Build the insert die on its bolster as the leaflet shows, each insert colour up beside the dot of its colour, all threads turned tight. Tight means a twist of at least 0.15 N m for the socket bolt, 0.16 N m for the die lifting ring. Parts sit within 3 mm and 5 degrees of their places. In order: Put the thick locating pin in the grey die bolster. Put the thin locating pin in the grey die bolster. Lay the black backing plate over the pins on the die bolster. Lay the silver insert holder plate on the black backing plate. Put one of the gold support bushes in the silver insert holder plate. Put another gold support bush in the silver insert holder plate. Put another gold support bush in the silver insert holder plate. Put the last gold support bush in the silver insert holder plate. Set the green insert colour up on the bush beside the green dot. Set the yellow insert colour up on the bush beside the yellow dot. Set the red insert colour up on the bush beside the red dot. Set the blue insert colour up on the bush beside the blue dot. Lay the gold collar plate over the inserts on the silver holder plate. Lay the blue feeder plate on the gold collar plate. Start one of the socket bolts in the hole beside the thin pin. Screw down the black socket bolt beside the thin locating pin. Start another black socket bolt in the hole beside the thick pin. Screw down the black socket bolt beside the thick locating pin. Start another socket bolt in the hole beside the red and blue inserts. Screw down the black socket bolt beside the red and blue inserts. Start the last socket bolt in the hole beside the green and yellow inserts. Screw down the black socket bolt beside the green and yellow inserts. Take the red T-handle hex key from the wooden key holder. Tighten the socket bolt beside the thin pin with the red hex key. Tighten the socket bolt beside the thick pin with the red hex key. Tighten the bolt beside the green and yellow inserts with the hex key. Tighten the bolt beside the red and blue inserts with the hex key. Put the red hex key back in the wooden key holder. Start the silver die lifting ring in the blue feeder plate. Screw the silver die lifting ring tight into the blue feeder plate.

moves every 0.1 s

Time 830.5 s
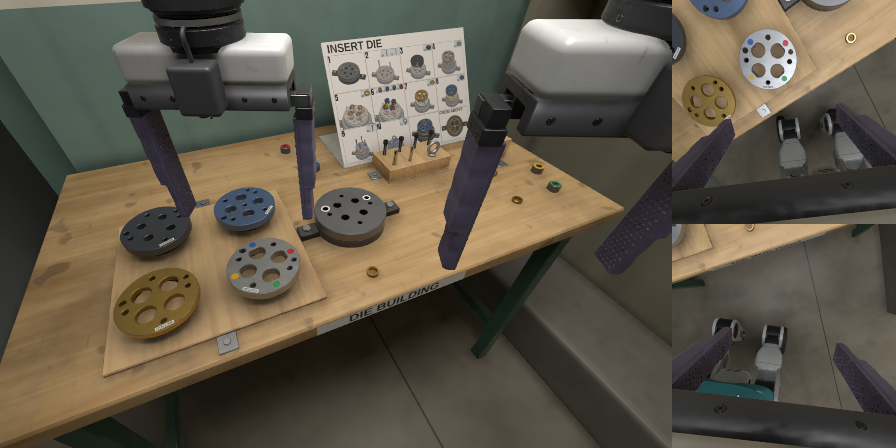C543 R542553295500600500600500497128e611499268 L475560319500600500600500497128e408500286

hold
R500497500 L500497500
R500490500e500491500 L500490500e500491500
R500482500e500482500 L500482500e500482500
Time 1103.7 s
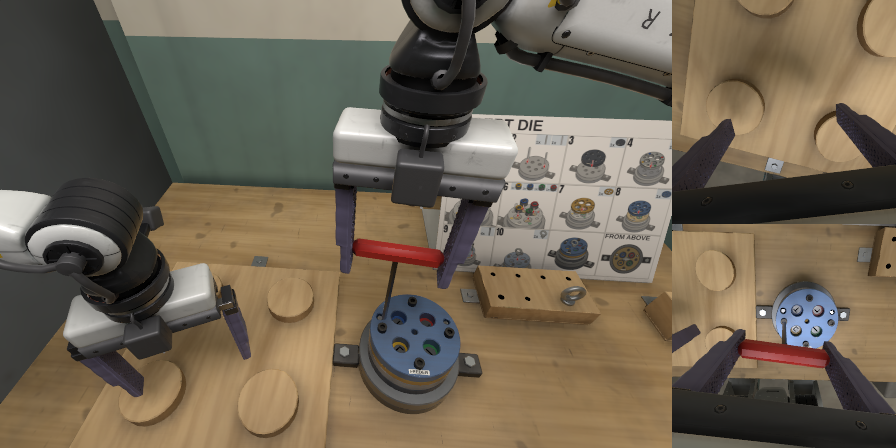C543 R516571306500600500598500481095e589520293 L452611295500600500593500536128e380531275

R500505498
R500509498
R500511499
R500510500
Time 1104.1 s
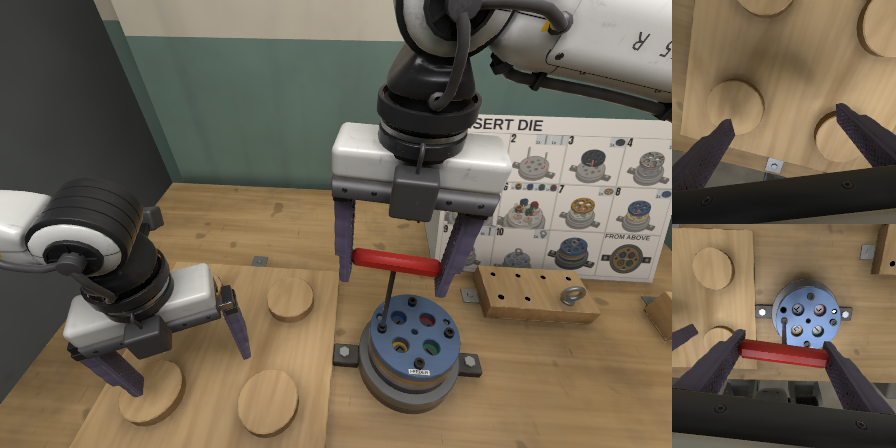C543 R516575305500600500598500481095e589521293 L452611295500600500593500536128e380531275

R500507501500505500500
R500504500500525500500
R500501500500546500500
R499500500500556500500e501488497
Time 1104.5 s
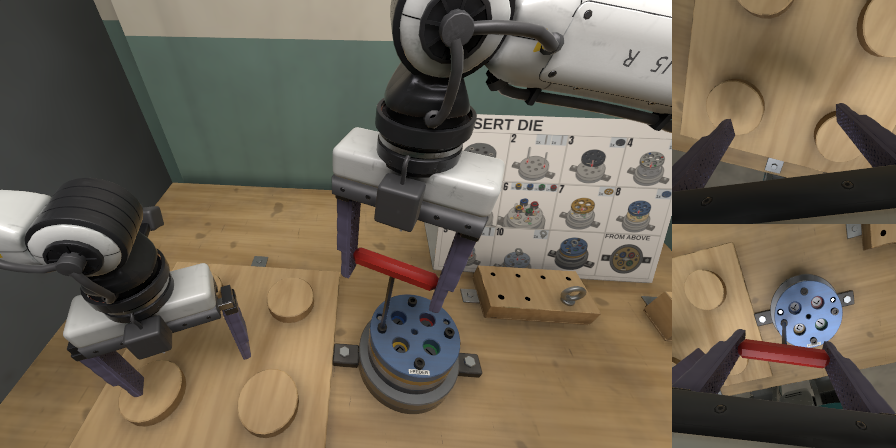C543 R516577305500600500585500447095e589521293 L452611295500600500593500536128e380531275

R500500500500559500500
R500500500500559500500
R500500501500558500500
R500500501500558500500
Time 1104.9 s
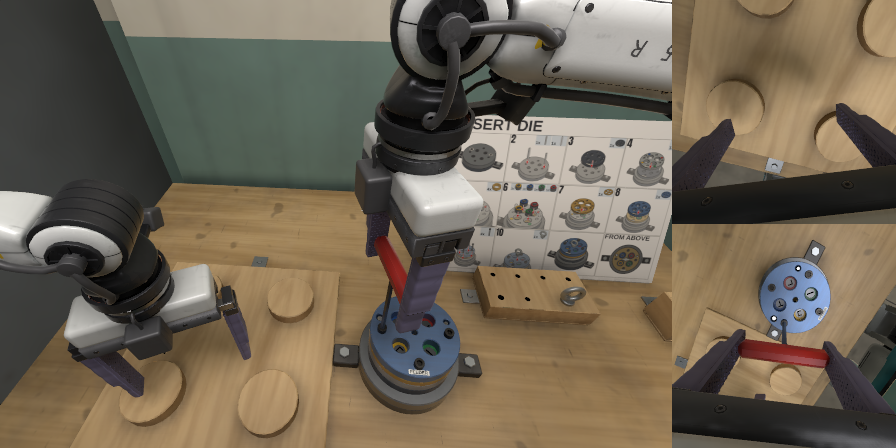C543 R516577306500600500513500401095e590517292 L452611295500600500593500536128e380531275

R500500501500559500500e500487496
R501500500500559500500
R501500500500559500500
R501500500500559500500
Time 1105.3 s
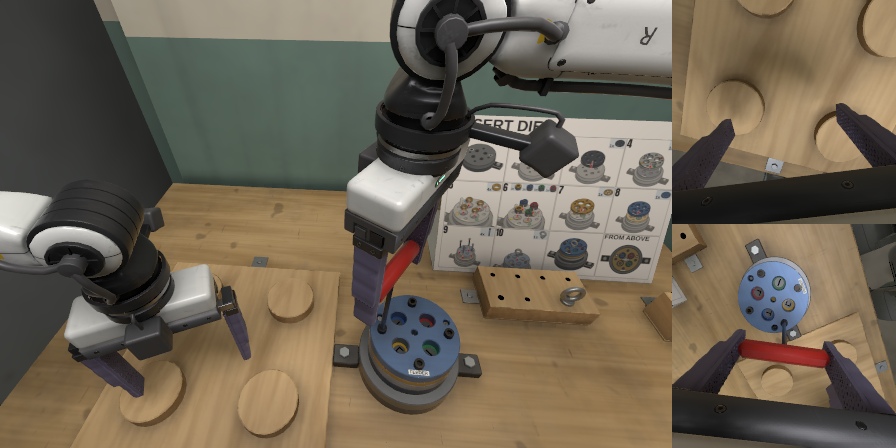C543 R516577306500600500432500427095e590512290 L452611295500600500593500536128e380531275

R501500500500558500500e498486495
R501500500500551500500
R501500499500541500500
R500500499500530500500
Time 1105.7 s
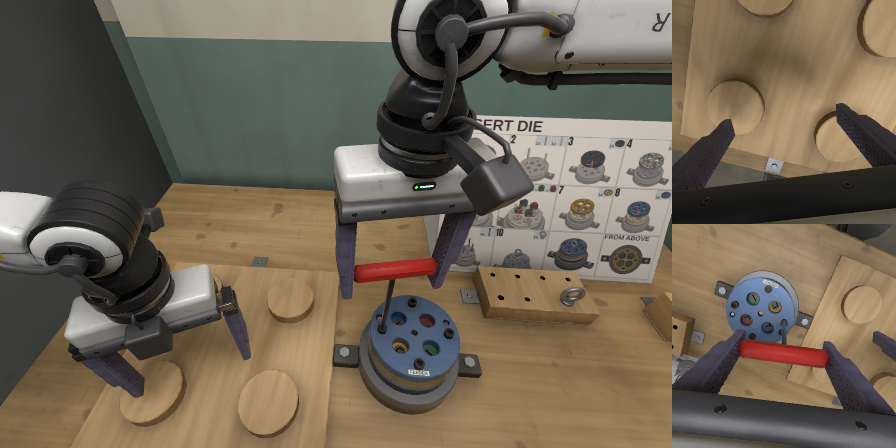C543 R516577306500600501400500492095e590507288 L452611295500600500593500536128e380531275

R500500500499520500500
R500500500499512500500
R500500499500507500500
hold
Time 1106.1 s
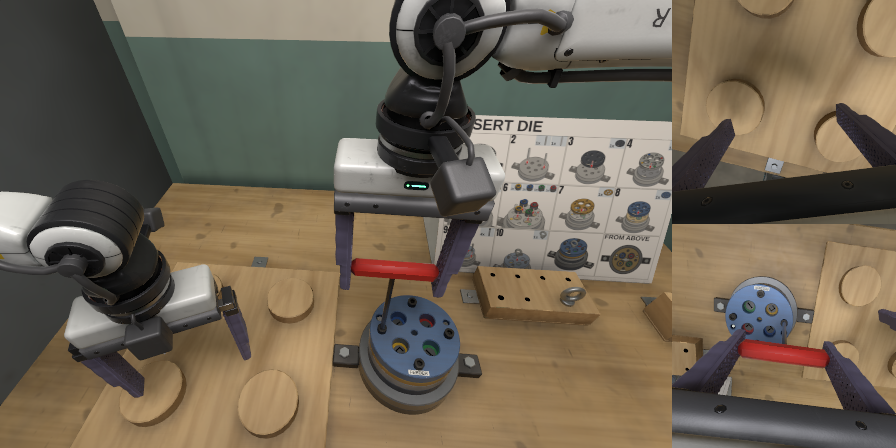C543 R516577306500600500400500510095e589506288 L452611295500600500593500536128e380531275

hold
hold
R500499500499496500500
R500499500499490500500
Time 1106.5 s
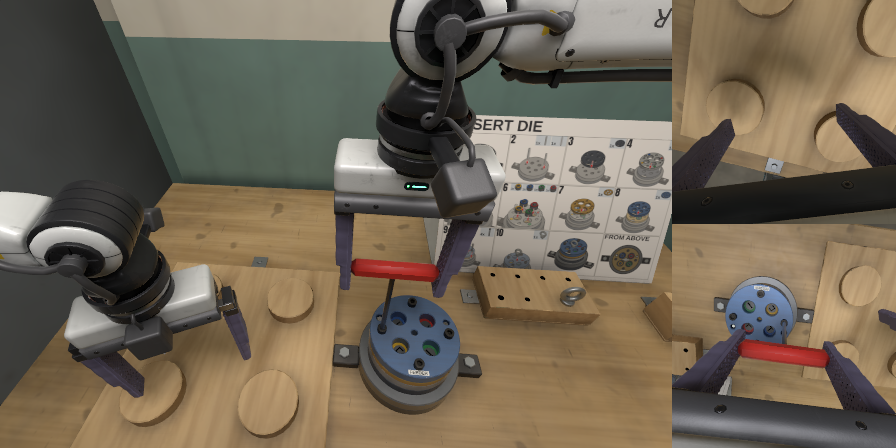C543 R516577306500600500400500507095e589507288 L452611295500600500593500536128e380531275

R500496499500492500500
R500493499500496500500
R500489499500497500500
R500486499500493500500
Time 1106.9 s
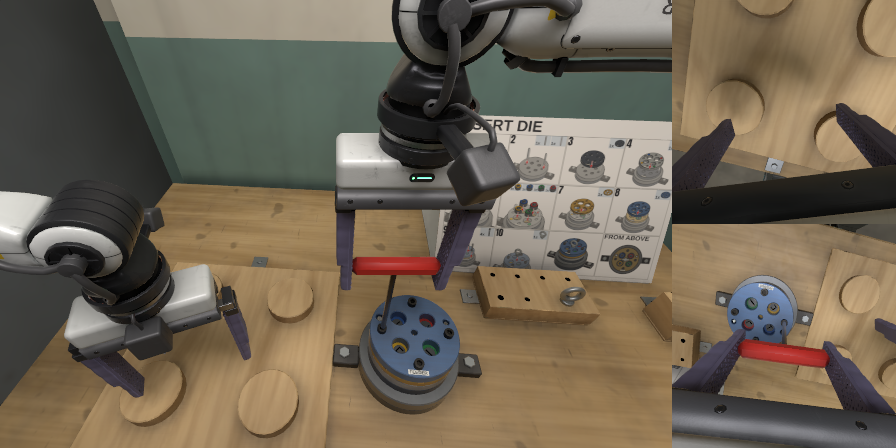C543 R516574306500600500400500499095e589506288 L452611295500600500593500536128e380531275

R503489498500480500500
R505494496500466500500
R506499494500454500500
R506500493500448500500e506510501
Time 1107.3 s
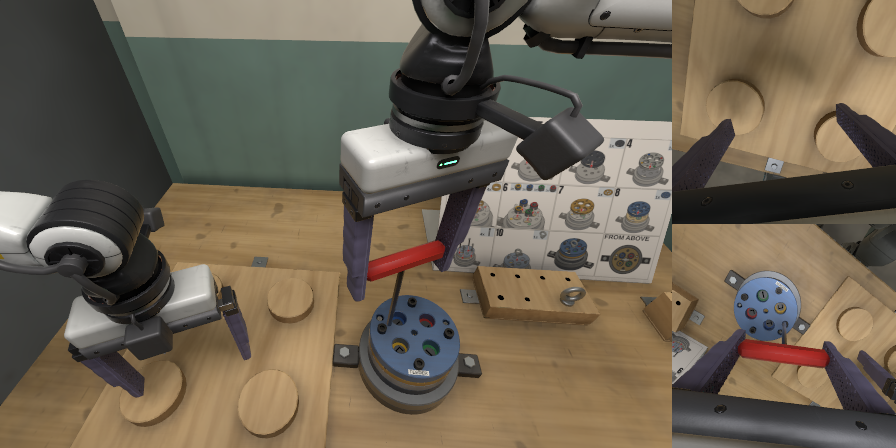C543 R518571304500600500412500453095e592508288 L452611295500600500593500536128e380531275

R507500492500445499500e507509500
R507500492500444500500e506511501
R507500493500444500500e507512501
R506500493499445500500e506513502
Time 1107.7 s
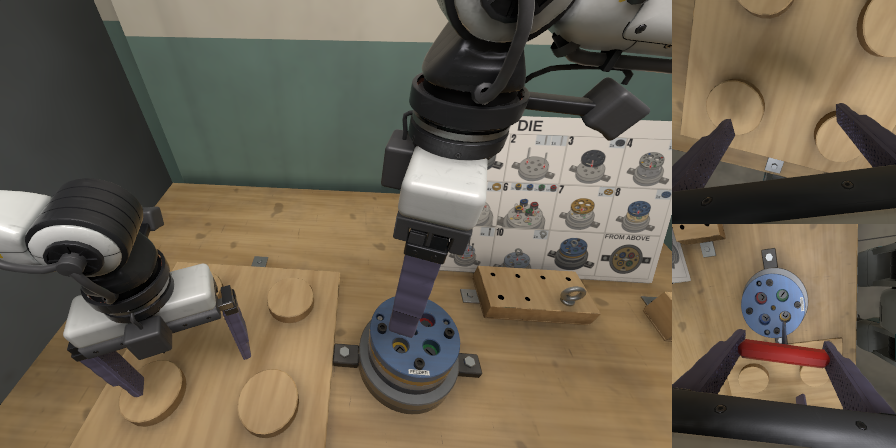C543 R521571301500600501476500403095e595513288 L452611295500600500593500536128e380531275

R506500492499445499500e504511502
R507500493500444500500e505512501
R507500493500444500500e507512500
R507500493500445500500e506511500
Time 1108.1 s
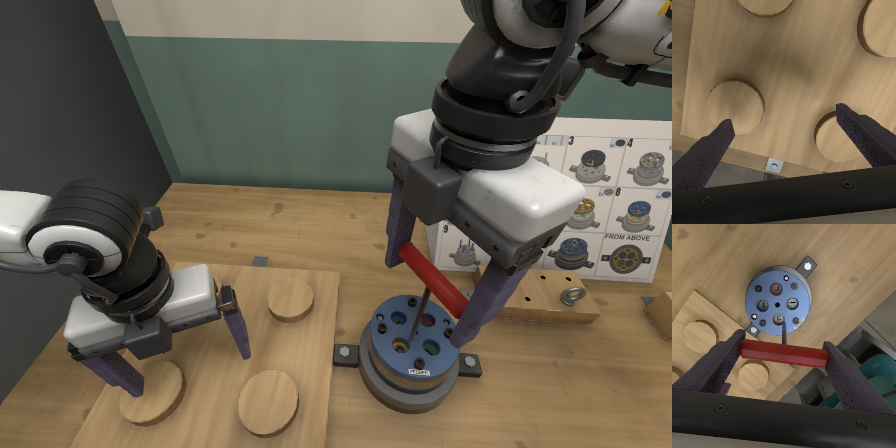C543 R524571298500600500556500417095e597518288 L452611295500600500593500536128e380531275

R506500492500446500500e505507499
R506500493500450499500e506497496
R505500495500462499500e504497497
R503500497500476500500e503502499
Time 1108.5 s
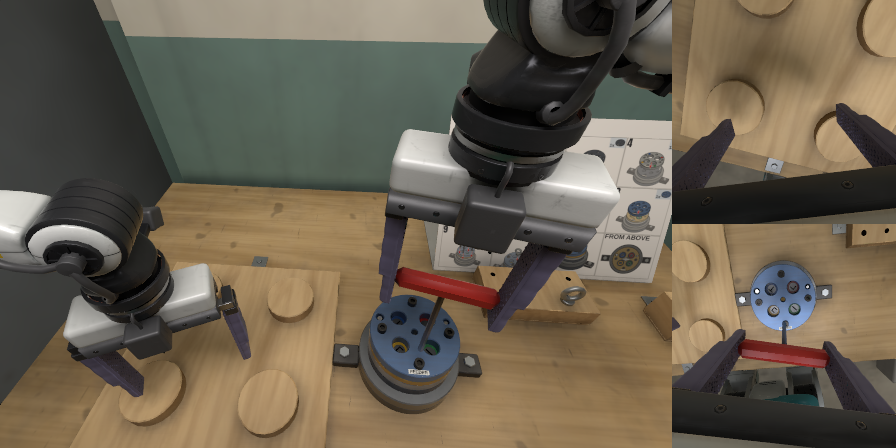C543 R527571295500600500597500475095e600519287 L452611295500600500593500536128e380531275

R501500498499488500500
hold
R500500500500499500500
hold
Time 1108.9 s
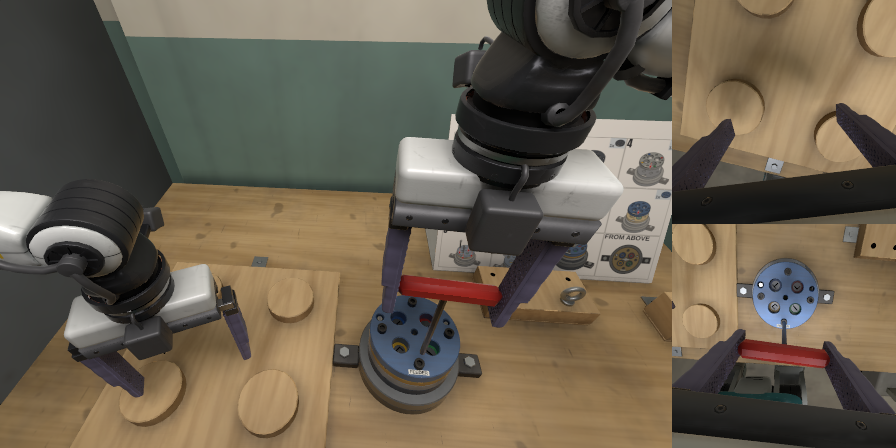C543 R527571294500600499599500486095e600520287 L452611295500600500593500536128e380531275

hold
hold
R499500499
R499501498500501500500
R500502497
